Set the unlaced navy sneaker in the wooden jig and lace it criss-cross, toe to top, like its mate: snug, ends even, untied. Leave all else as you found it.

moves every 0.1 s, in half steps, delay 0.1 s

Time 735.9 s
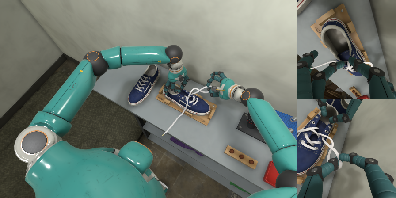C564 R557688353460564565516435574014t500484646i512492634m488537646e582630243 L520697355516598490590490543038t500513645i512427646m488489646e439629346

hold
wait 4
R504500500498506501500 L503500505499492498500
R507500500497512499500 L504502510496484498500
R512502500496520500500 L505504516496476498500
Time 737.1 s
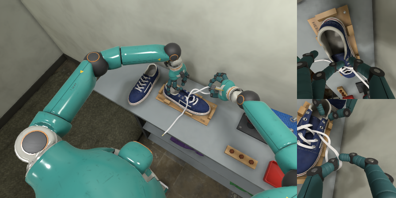C564 R560689353475567570533437571014t500484646i512492634m488537646e581619245 L523698360521597490574491566038t500513645i512427646m488489646e439630346

R513504501498526501500 L508506521495464496500
R503506501498522501500 L510504522495466496500
R507502500500516500500 L510504522492466495500
R513496499501510497500 L508504521492464495500
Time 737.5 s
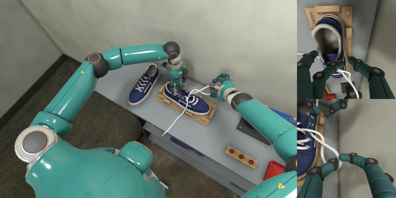C564 R562689353487567573544438565014t500484646i512492634m488537646e571600255 L525699365526596492554492584038t500513645i512427646m488489646e440631346

R512500497499506498500 L508506521495464496500
L510506520496466498500
L512510519495468496500
L509514513496478498500i500501501
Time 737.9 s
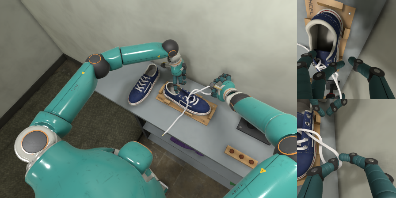C564 R564689353490567574546438563014t500484646i512492634m488537646e568597257 L527700369530595495530496595038t500513645i512426646m488489646e441633345

L501516509499488498500
L499520503
L500522500
L502518499500500500500
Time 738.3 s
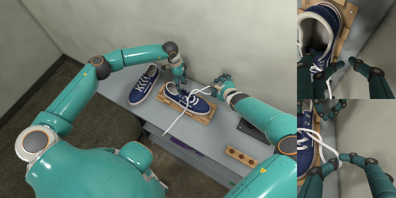C564 R564689353490567574546438563014t500484646i512492634m488537646e568597258 L527704371532595496522496597038t500513645i512426647m488489646e441635345

L502512499
L500506500
hold
hold
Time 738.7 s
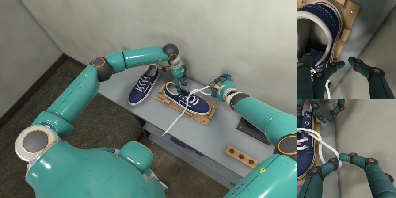C564 R564689353490567574546438563014t500484646i512492634m488537646e568597258 L527706371532595496522497597038t500513645i512426647m488489646e441636344

hold
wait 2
R498500501506496498500
R497498499513492494500e493496507
R497496499516490492500e498500504
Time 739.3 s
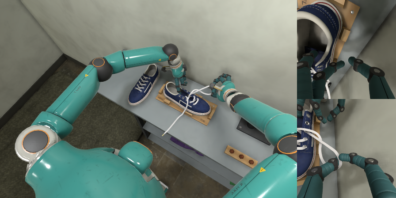C564 R564689353489564576543434562014t500484646i512492634m488537646e568597258 L527706371532595496522497597038t500513645i512426647m488489646e441636344

R496496500515492493500e508508495
R494500502498498501500
R494502502482504509500
R497504502471508514500 L500500500
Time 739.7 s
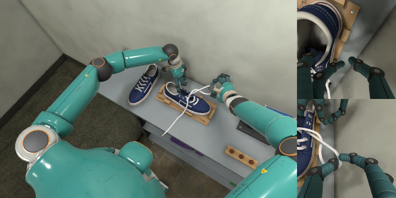C564 R562689353487564576542434563014t500484646i512492634m488537646e571600256 L527706371532595496522496597038t500513645i512426647m488489646e441636345

R503506501466512514500e538558471
R507504500466512514500
R492502503468510513500
R493504500473508513500
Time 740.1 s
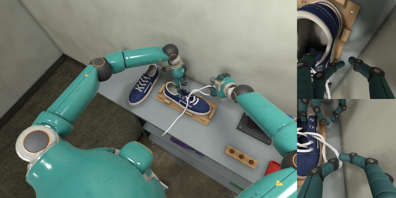C564 R563690353486578561553454571014t500484646i512492634m488537646e576608252 L527706371532595496522496597038t500513645i512427647m488489646e441636345

R496502500480506510500
hold
hold
hold
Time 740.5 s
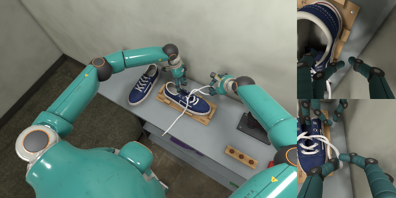C564 R562691353483584552558465574014t500484646i512492634m488537646e574611255 L527706371532595496522496597038t500513645i512426647m488489646e441636345

hold
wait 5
R500502500502498499500
R496504498505498497500
R492506495508498495500
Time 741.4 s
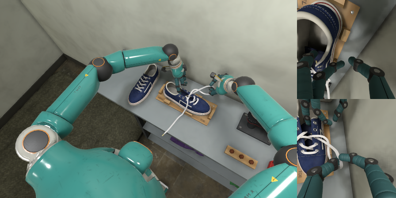C564 R562691353483583553557464574014t500484646i512492634m488537646e574611255 L527706371532595496522497597038t500513645i512426647m488489646e441636345

R491504494511496495500
R490504492
R488502493
R491502496502500499500
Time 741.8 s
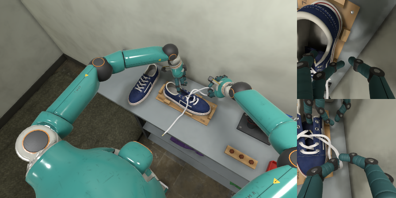C564 R560692352484580557554459573014t500484646i512492634m488537646e575609254 L527706371532595496522496597038t500513645i512426647m488489646e441636345

R493502497
hold
hold
hold
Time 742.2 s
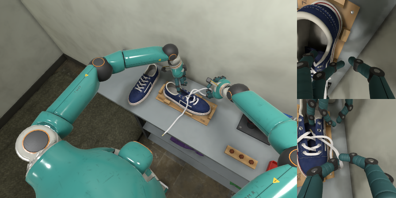C564 R559692351485580558554458573014t500484646i512492634m488537646e575608254 L527706371532595496522496597038t500513645i512426647m488489646e441636345

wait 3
R501500497497500499500 L500496500
R500500496494502499500 L500490500
R498500494493502500500 L500482500
R497502492490502499500 L500476500
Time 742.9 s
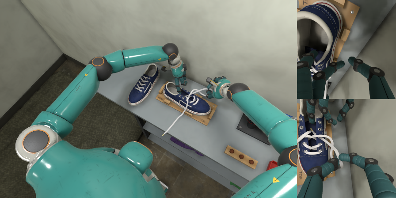C564 R559692350485582555555460574014t500484646i512492634m488537646e574607254 L527704371532595496522496597038t500513645i512426647m488489646e441635345

R499502491489504498500 L500466500
R497502492489504498500 L501462497500504500500
R496502490489502498500 L497470492501512502500
R498504489492502498500 L494482487504522502500
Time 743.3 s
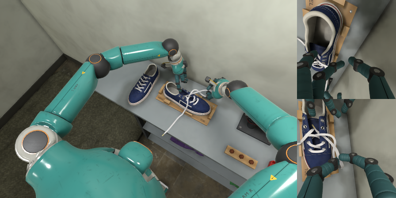C564 R558693348488586549556465575014t500484646i512492634m488537646e572605256 L527697370531595495526496596038t500513645i512426647m488489646e440631346

R496502490497500495500 L494490483507528503500
R495502492 L493496481507532503500
R494502494500500496500e487482509 L492498479505534504500
R492506495498500494500 L490498478505536504500
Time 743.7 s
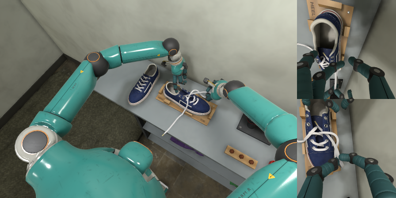C564 R557693346491588547555465576014t500484646i512492634m488537646e571602257 L525696366528596493548493588038t500513645i512426647m488489646e439630346

R490504499 L490498478507536503500
R490506499500500496500 L490500480508534505500
R493504500500500496500 L492498479508534505500
R496502500 L493496478505534504500
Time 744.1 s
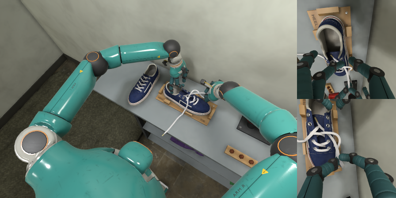C564 R555694346494588547553463576014t500484646i512492634m488537646e567599259 L523695361523597491569490572038t500513645i512426647m488489646e439629346

R498502501 L492498479505534504500
L493498478507534503500
L492500479507532503500
L492504484504528502500
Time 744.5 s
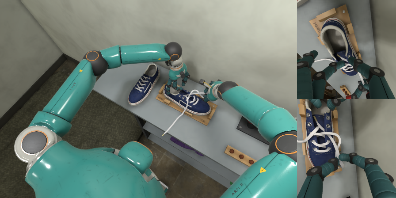C564 R555694346494588547553463576014t500484646i512492634m488537646e567599260 L522695356518598491585489552038t500513645i512426647m488489646e439628346

L495508489501518502500
L498510494501508502500
hold
L500502500
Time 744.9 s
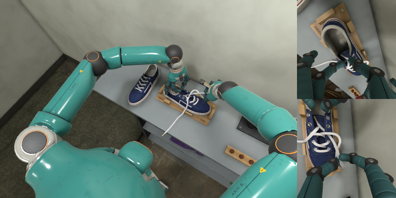C564 R555695346494588547553463576014t500484646i512492634m488537646e567599260 L521697355516598490589490544038t500513645i512426647m488489646e439629346

hold
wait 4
R504498500501500502500
R509496499500500504500
R514494500501500509500
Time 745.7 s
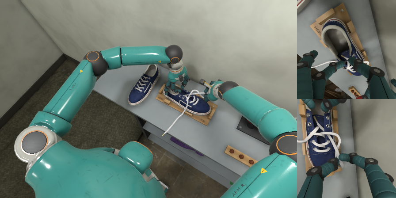C564 R556694346493588547554464576014t500484646i512492634m488537646e569600259 L521697355516598490589490544038t500513645i512426647m488489646e439629346

R517492501500502512500
R520492502500502512500
R521490503502502511500
R518492505501500509500
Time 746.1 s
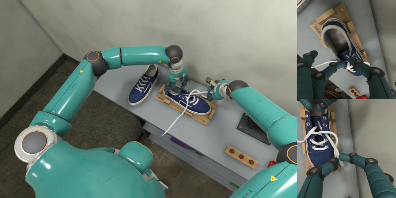C564 R560692347486587548558468575014t500484646i512492634m488537646e574605254 L521697355516598490589490544038t500513645i512426647m488489646e439629346

R513496506500500507500
R503502505501500502500
R493504504502500496500
R482506502499500491500
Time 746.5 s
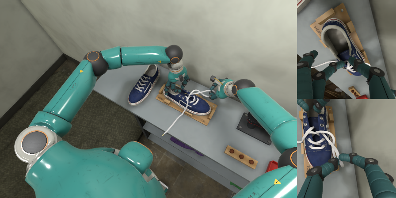C564 R561692348485586548558468575014t500484646i512492634m488537646e574607254 L521697355516598490589490544038t500513645i512426647m488489646e439629346

R478508500498500489500
R477508498499498487500
R482510495500498488500
R485506495499498491500
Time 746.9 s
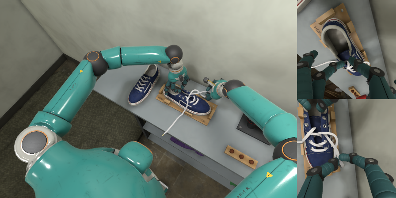C564 R557694347492588548554464576014t500484646i512492634m488537646e570602258 L521697355516598490589490544038t500513645i512426647m488489646e439629346

R490506495498500494500
hold
hold
hold
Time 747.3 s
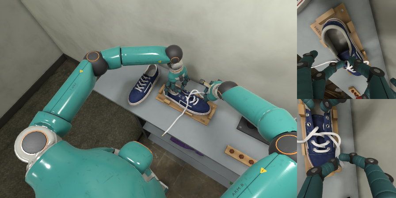C564 R555695347494588547553463576014t500484646i512492634m488537646e568600260 L521697355516598490589490544038t500513645i512426647m488489646e439629346

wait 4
R504498502
R508496505500500504500
R514494508500500507500
R517492508501500509500
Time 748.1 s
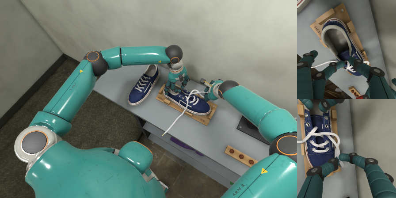C564 R556694347492588547554464576014t500484646i512492634m488537646e570603258 L521697355516598490589490544038t500513645i512426647m488489646e439629346

R518490510501502509500
R520492509502502511500
R520492509502500511500 L500500500
R520494509501500509500
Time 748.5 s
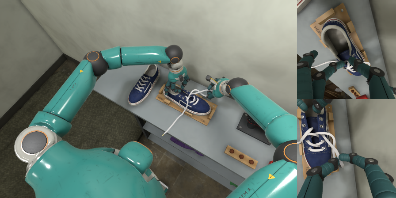C564 R561692349486587548557467575014t500484646i512492634m488537646e573608255 L521697355516598490589490544038t500513645i512426647m488489646e439629346

hold
R499502503
R487504501501500497500
R482508497500500493500e485478514
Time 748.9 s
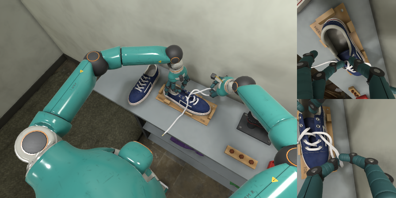C564 R562692350484586548558469575014t500484646i512492634m488537646e574610255 L521697355516598490589490544038t500513645i512426647m488489646e439629346

R485506498499500491500
R487504499
R494504499
hold
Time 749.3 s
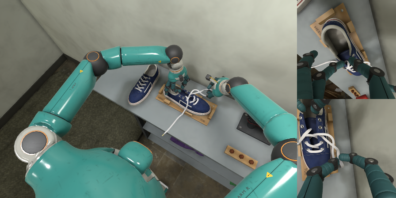C564 R559693350488587548557467575014t500484646i512492634m488537646e571606258 L521697355516598490589490544038t500513645i512426647m488489646e439629346

R500500500
hold
hold
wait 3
R503500501 L502502503499494498500
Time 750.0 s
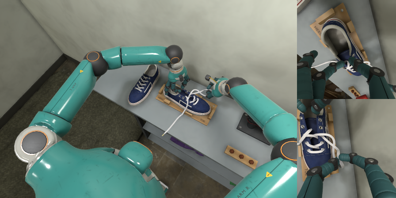C564 R559693350488587548557467575014t500484646i512492634m488537646e571606258 L521697355516598490589490544038t500513645i512426647m488489646e439629346

R503498501 L504502510496484498500
R507498500499500503500 L506504517496474498500
R510496501500500504500 L508504521493468497500
R512496500502500506500 L511506521493466497500
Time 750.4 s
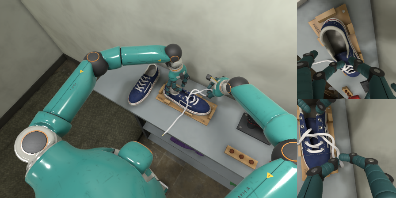C564 R560693350486587548557468575014t500484646i512492634m488537646e572607257 L522697358520598490580490559038t500513645i512426647m488489646e439630346

R510496501502500506500 L511506521493464497500
R508496502502500506500 L510506522493464497500
R507498500500500504500 L508506521493464497500
R510496501499502503500 L508504521495464496500
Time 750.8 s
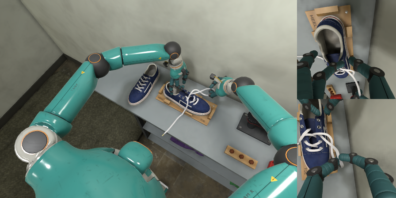C564 R562692350483586548559469575014t500484646i512492634m488537646e574610255 L524699363524597491561492579038t500513645i512426647m488489646e440631346

R510494501 L510504522495464496500
R508494502 L510506522492464495500
R507496500 L511506521492466495500
R507498500 L508506521495466496500
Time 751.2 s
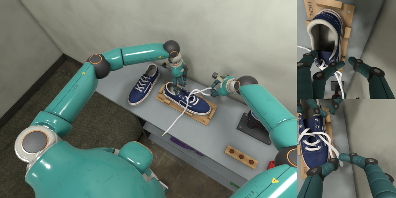C564 R564691350483586548559470575014t500484646i512492634m488537646e574610254 L526700368529595493538495592040t500513645i512423645m488489646e441632345

R506498501 L509508518496470498500
L509516513498480497500i500504502
L510520505500488496500
L512526500
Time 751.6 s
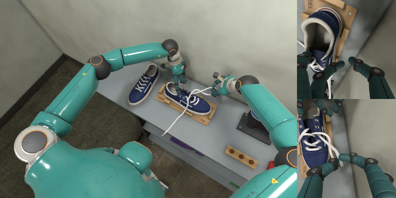C564 R564690351483586548559470575014t500484646i512492634m488537646e574611254 L526701371531595494524498597045t500513645i512414641m488489646e441634345

L513532494
L512534492504496500500
L511534491i500508504
L511532491
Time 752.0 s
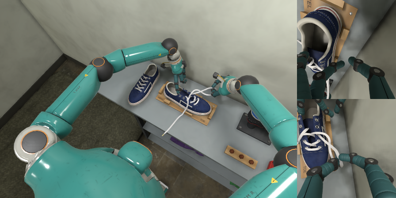C564 R564691350483586548559470575014t500484646i512492634m488537646e574611255 L526703372531595490524502597046t500513645i512411639m488489646e443635344

hold
hold
hold
Li500507504
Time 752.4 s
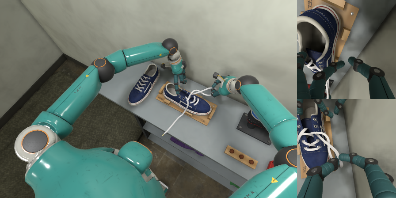C564 R564691350483586548559470575014t500484646i512492634m488537646e574611255 L526703371531595489525503597047t500513645i512408637m488489646e444636343

hold
R504494500
hold
hold
hold
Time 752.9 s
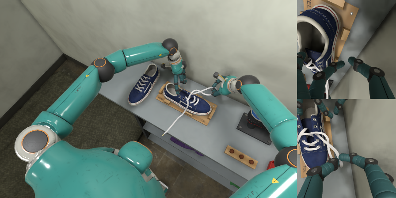C564 R564690350483586548559470575014t500484646i512492634m488537646e575610254 L526703372531595490525502597048t500513645i512407636m488489646e443636344

Li500504503
hold
R500500500
R497500499
R493500500
R490502499 Li500503502
R490504499
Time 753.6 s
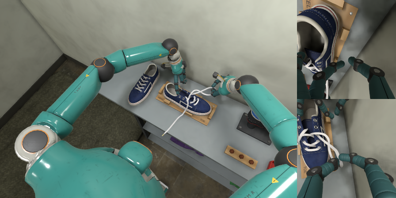C564 R563690351483586548559470575014t500484646i512492634m488537646e574610255 L526703372531595490524502597048t500513645i512406635m488489646e443636344

R492504498
R491504496
R492504495
R495504496 Li500502502
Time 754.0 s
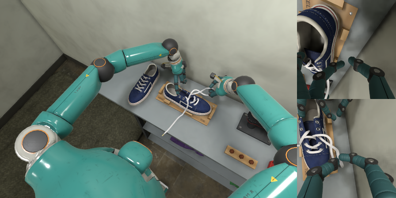C564 R561691350483586548559470575014t500484646i512492634m488537646e574610255 L527703372531595491524502597048t500513645i512406635m488489646e443636344

R498504497
hold
hold
hold
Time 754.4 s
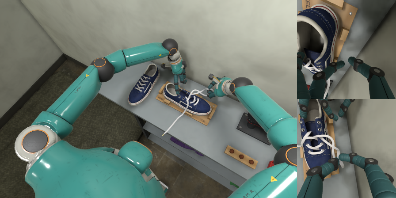C564 R560692350483586548559470575014t500484646i512492634m488537646e574609255 L527703372531595491524501597048t500513645i512405635m488489646e443636344

Li500502501
hold
R502502499
hold
hold
Li500501501
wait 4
Li500501501
hold
hold
L509518487
L510514489
L508506490
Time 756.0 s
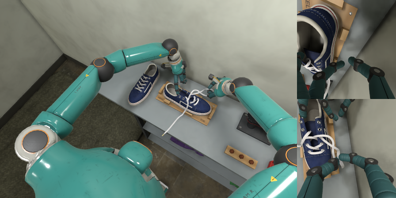C564 R560692350483586548559470575014t500484646i512492634m488537646e574609255 L527703372531595491524501597048t500513645i512405634m488489646e443636344

L509500492
L508492495
L508486497
L508480497i500499499
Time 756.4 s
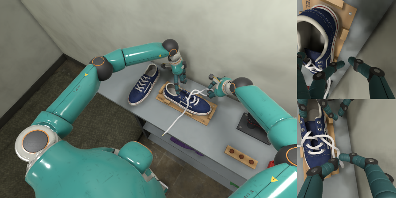C564 R560692350483586548559470575014t500484646i512492634m488537646e574609255 L527701372531595494524498597048t500513645i512407635m488489646e442634345

R499504498 L504478495i500499499
L501478497
L501478497
L501482497
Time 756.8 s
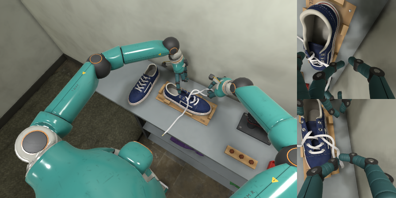C564 R560692350483586549559470575014t500484646i512492634m488537646e574609255 L528696371532595496522496597048t500513645i512406635m488489646e441631345

L501488497
hold
hold
hold
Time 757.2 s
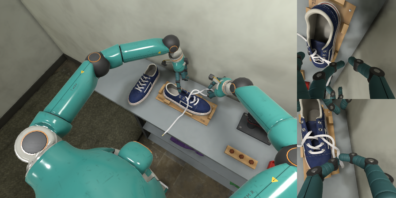C564 R560692350483586548559470575014t500484646i512492634m488537646e574609255 L528694371532595496522496597048t500513645i512406635m488489646e440629346

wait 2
L501504497
L499506498
hold
L500502500
hold
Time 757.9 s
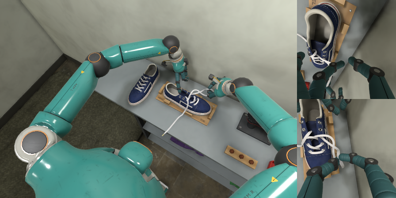C564 R560692350483586548559470575014t500484646i512492634m488537646e574609255 L528694371532595496522496597048t500513645i512406635m488489646e440630346

Li500503503
L500502500i500506504
Li500509505
Li500509505
Li500509505
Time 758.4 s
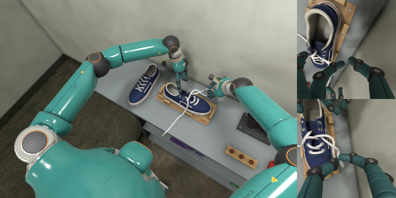C564 R560692350483586548559470575014t500484646i512492634m488537646e574609255 L528694371532595496522496597044t500513645i512414639m488489646e441630346

Li500507504
Li500508504
Li500508504
Li500507503
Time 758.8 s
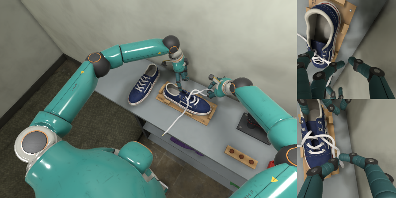C564 R560692350483586548559470575014t500484646i512492634m488537646e574609255 L528694371532595496522496597040t500513645i512422644m488489646e441630346

hold
Li500503501
hold
Li500501501
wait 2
L500500500
L500498500
hold
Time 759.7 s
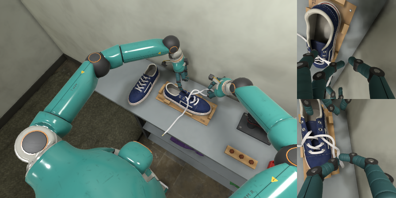C564 R560692350483586548559470575014t500484646i512492634m488537646e574609255 L528694370532595496522496597038t500513645i512427647m488489646e441630346

hold
hold
L499506498500498500500
L497512495500496500500
L495520496500494500500
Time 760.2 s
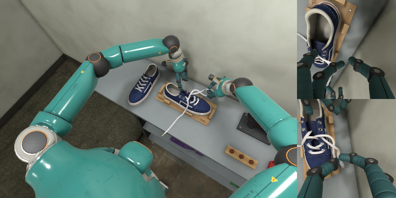C564 R560692350483586548559470575014t500484646i512492634m488537646e574609255 L528695370532595496521496598038t500513645i512427647m488489646e440630346

L498524497
L499526498
L500526500
R503500501501498502500 L500524500
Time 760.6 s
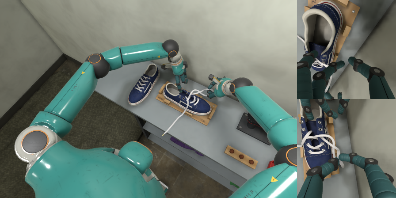C564 R560692350483586548559470575014t500484646i512492634m488537646e574609255 L527700370532595497519496598038t500513645i512427647m488489646e440633346

R504500502 L499520498
R508498502500498500500 L500518500
R509498504500496500500 L500518500
R510498505 L500516500
